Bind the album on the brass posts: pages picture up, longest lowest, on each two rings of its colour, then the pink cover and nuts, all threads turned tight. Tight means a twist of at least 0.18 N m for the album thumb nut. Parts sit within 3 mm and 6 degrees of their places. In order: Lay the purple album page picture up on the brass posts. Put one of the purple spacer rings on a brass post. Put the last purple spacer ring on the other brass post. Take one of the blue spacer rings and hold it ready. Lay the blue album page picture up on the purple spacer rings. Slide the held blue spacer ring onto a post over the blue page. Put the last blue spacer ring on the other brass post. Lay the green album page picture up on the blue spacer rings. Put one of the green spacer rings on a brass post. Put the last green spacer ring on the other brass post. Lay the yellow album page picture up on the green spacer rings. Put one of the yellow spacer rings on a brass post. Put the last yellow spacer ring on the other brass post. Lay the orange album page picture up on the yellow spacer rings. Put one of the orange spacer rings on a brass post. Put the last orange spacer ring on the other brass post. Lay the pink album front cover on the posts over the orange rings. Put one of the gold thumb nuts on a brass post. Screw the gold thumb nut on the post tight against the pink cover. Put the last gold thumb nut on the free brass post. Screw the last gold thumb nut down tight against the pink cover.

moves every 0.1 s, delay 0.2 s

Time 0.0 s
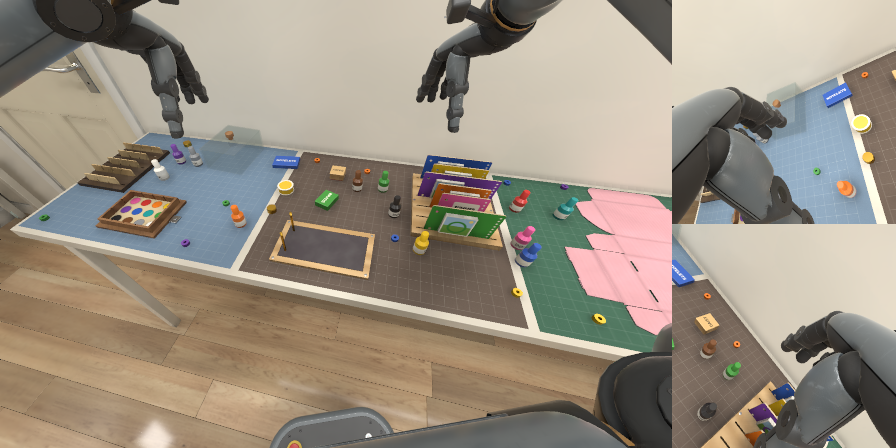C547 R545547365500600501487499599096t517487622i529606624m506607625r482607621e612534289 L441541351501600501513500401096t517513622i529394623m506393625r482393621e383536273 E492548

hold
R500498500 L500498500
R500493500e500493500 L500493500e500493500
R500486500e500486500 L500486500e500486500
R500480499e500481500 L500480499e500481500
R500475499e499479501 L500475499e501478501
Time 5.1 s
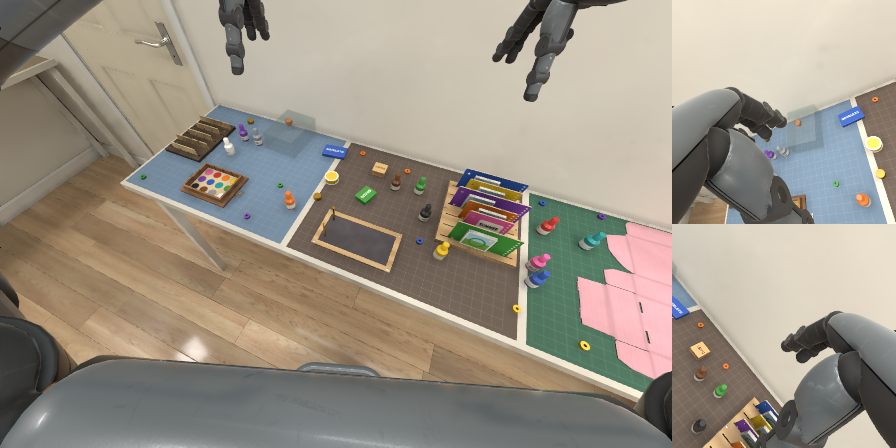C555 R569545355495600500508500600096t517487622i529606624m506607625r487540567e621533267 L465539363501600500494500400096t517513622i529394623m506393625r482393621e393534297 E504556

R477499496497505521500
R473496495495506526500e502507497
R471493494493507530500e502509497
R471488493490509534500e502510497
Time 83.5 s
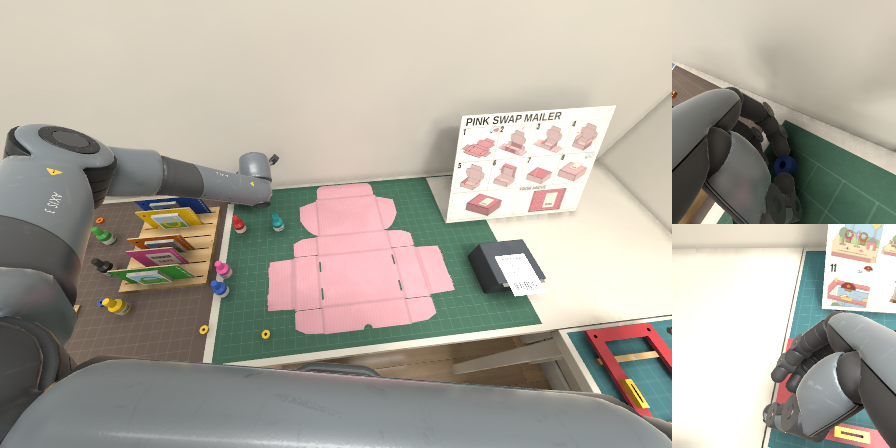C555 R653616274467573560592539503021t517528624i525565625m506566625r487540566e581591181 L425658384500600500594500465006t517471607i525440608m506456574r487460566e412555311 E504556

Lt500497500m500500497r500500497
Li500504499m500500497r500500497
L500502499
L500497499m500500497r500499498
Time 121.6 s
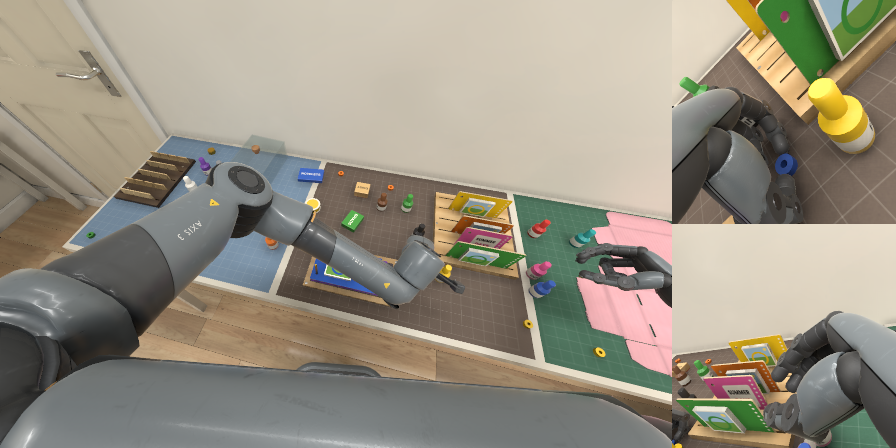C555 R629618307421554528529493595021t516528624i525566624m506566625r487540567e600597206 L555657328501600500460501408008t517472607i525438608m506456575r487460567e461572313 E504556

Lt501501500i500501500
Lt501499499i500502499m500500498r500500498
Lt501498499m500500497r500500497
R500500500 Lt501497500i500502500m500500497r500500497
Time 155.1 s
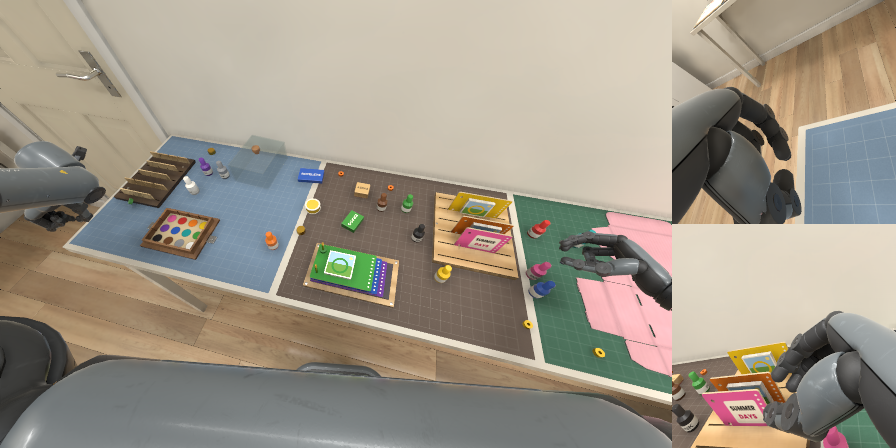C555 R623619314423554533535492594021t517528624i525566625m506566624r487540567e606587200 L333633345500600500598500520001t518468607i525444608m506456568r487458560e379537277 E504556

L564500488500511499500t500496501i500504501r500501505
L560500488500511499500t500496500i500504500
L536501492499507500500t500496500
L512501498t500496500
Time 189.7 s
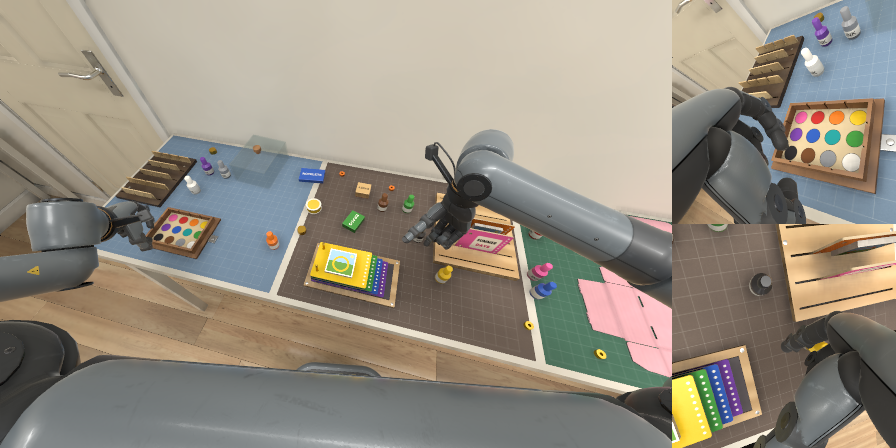C555 R549620322443571458568569525071t517487622i529605624m506543575r487541566e619570266 L389624331500600500547500412015t518476607i526432609m506456575r487460566e377520241 E504556

R535500495494477506500
R537498494494476508500
R538496493494476510500
R538495493495476511500
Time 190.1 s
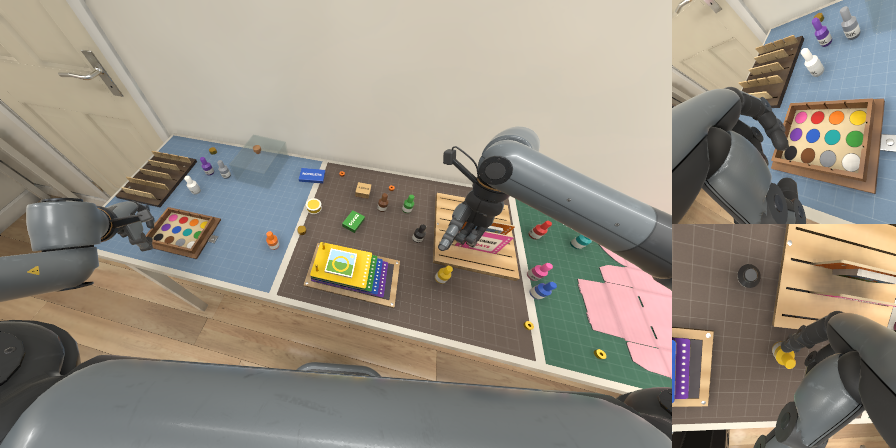C555 R564620319456561435551577538071t517487622i529605624m506543575r487541566e621566263 L389624331500600500547500412015t518476607i526432609m506456575r487460566e377520241 E504556

R539493492496475512500
R540491491496475514500
R540489491497476516500e505486493
R539488491499477517500
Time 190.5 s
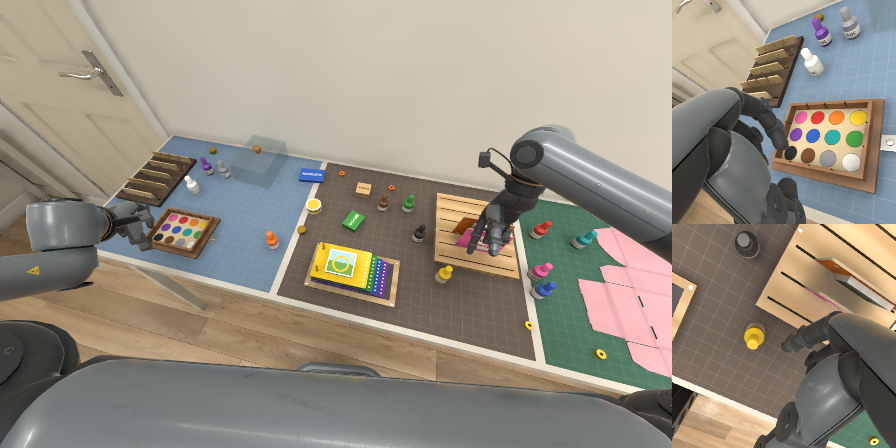C555 R582617315473549417521587545071t517487622i529605624m506543575r487541566e623562260 L389624331500600500547500412015t518476607i526432609m506456575r487460566e377520241 E504556

R539487491501477517500
R539487491502477518500e503489495
R538486491503478519500e503488494
R536486491504479519500e503487493
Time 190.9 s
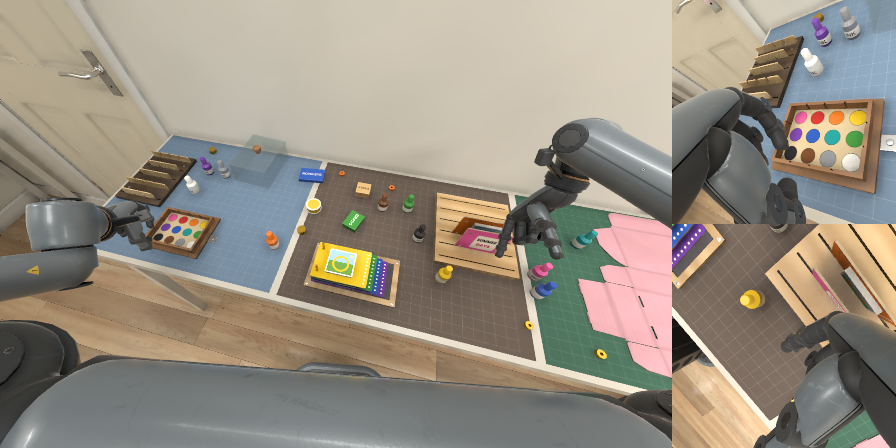C555 R597612311488543411487589545071t517487622i529605624m506543575r487541566e625557257 L389624331500600500547500412015t518476607i526432609m506456575r487460566e377520241 E504556

R535486491506479519500e502490495
R533485492507480519500e502489493
R531486492508481519500e502488494
R530487492509482518500
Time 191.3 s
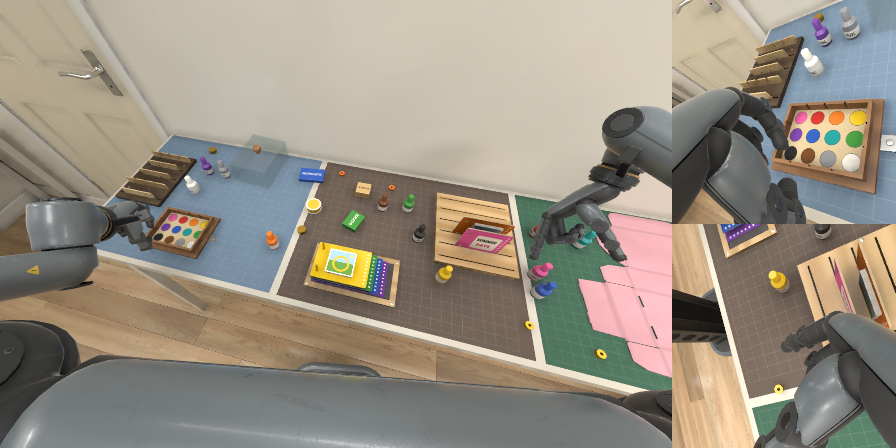C555 R615606307505549413445574539071t517487622i529605624m506543575r487541566e626552254 L389624331500600500547500412015t518476607i526432609m506456575r487460566e377521241 E504556

R528487493510483516500
R525488494511484515500
R523488495512485515500e501491496
R521489495512486514500e501489497
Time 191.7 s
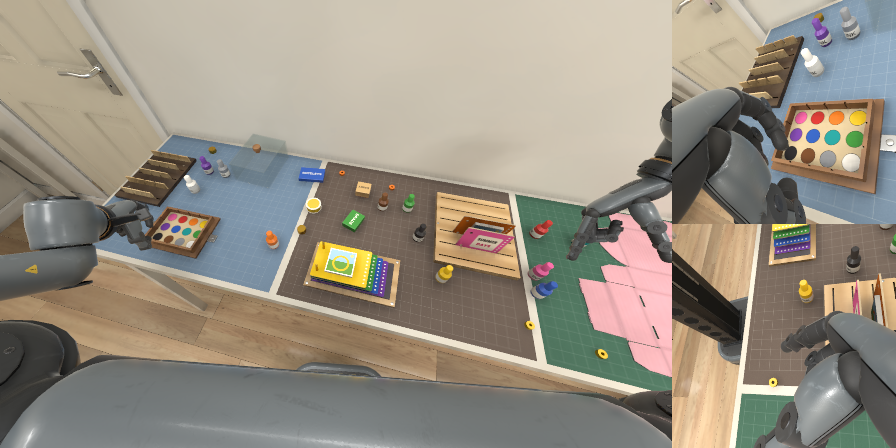C555 R628600304511563423420551530071t517487622i529605624m506543575r487541566e627547251 L389623331500600500547500412015t518476607i526432609m506456575r487460566e377520241 E504556

R519490495511487512500e500490496
R517491495511488510500e501494496
R515491496510489509500e500495496
R512492497509490508500e500495498
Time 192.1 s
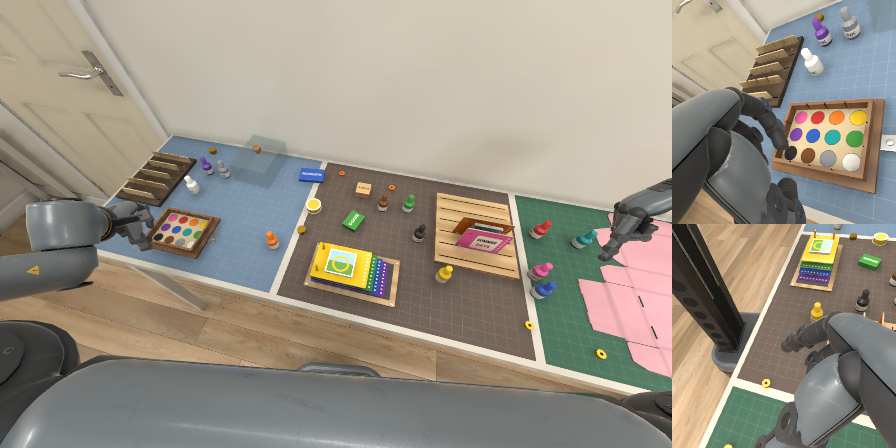C555 R637596303511577437406529519071t517487622i529605624m506543575r487541566e627543249 L389624331500600500547500412015t518476607i526432609m506456575r487460566e377520241 E504556

R511492498509492507500e500494498
R509493499508493506500e500496498
R507495499506494505500e500497500
R505497499504496504500
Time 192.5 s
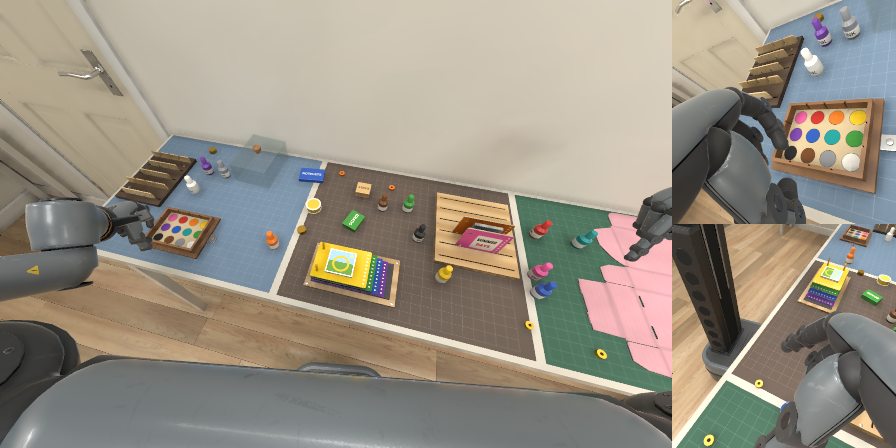C555 R642593302509587451402515510071t517487622i529605624m506543575r487541566e627541248 L389624331500600500547500412015t518476607i526432609m506456575r487460566e377520241 E504556

R504497499503497502500
hold
R500499499501500500500
hold
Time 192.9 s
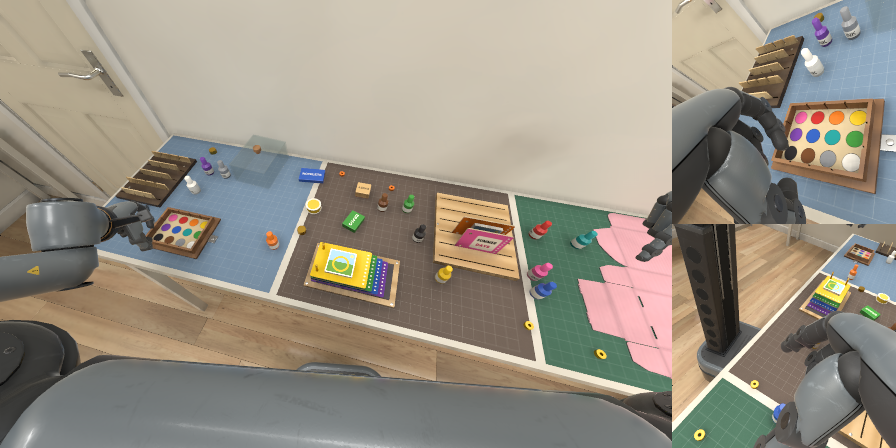C555 R644592302507590456401510504071t517487622i529605624m506543575r487541566e627540247 L389624331500600500547500412015t518476607i526432609m506456575r487460566e377520241 E504556

R500500500
hold
hold
hold
hold
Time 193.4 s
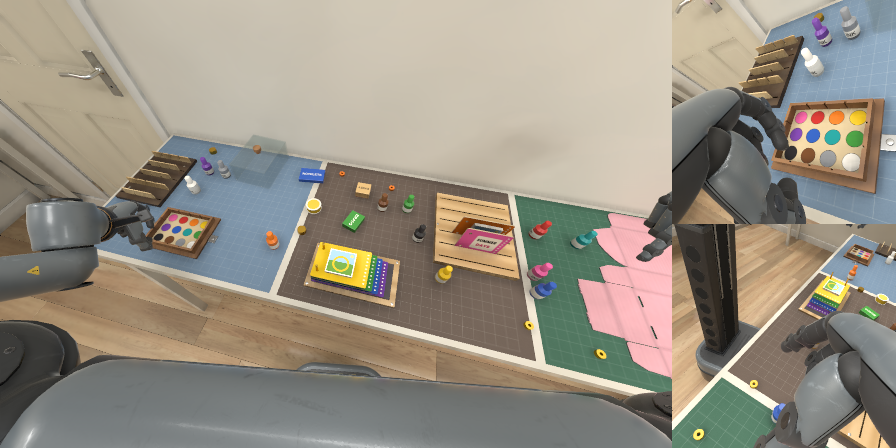C555 R644592302507590457401510505071t517487622i529605624m506543575r487541566e627540247 L389624331500600500547500412015t518476607i526432609m506456575r487460566e377520242 E504556

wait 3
R501510495t499509502i499494501
R502522489t500514502i499488501
R502530485t500516498i499485499
R503533484t500512495i499488495
R503534483t500511488i499488488
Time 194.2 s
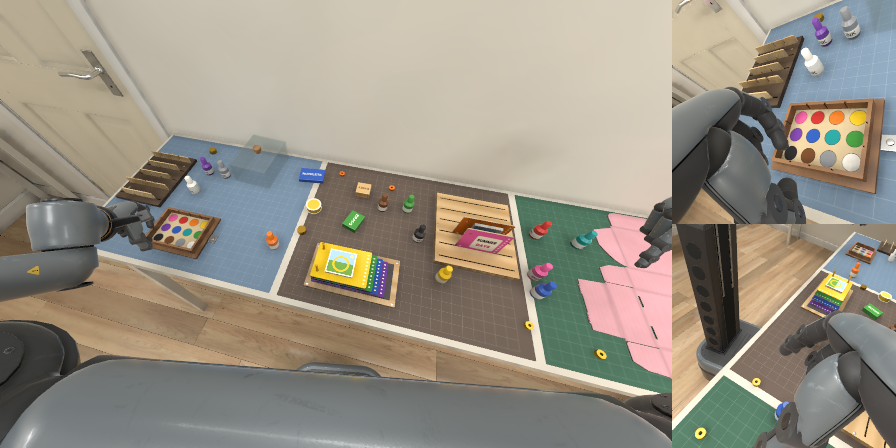C555 R644596300507590457401510505059t517495624i528598625m506543575r487541566e627540246 L389624331500600500547500412015t518476607i526432609m506456575r487460566e377520241 E504556

R503534484t500512486i499488486
R502534484t500511490i499490490
R502535483t500510495i499490496
R503534483t500505499i500498499
